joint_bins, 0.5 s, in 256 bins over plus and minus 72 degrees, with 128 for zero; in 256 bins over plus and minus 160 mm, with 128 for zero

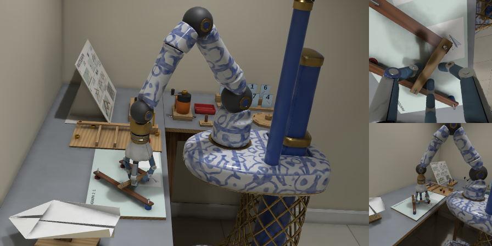R joints -26 30 4 122 -9 29 -99, 394 175 43, 0 -5 -100, -73 68 -3, 37, tips 0 -27 147, 23 13 146, -23 13 147. Torso joints 531. Base. Camera 420 1538 862, -11 -91 -40, -99 7 10

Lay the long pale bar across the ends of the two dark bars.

136 117 130 129 131 137 123 67 128 128 128 128 128 128 128 128 128 128 128 128 128
